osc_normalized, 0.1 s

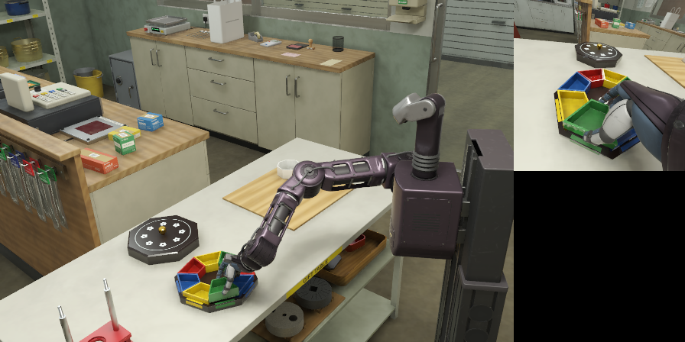R 588 134 62, 42 26 -87, 47 -88 -4, 36, tips 11 7 105, 13 73 106, 5 38 53, -9 36 47, -19 36 42. Base. Camera 220 1241 1013, 19 -87 -46, -98 -19 -5

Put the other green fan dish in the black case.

[0.001, -0.006, -0.017, 0.000, 0.000, 0.000, 0.48, 0.000, 0.000, 0.000, 0.000, 0.000, 0.000, 0.000, 0.000, 0.000, 0.000, 0.000, 0.000, 0.000, 0.000, 0.000, 0.000, 0.000, 0.000]
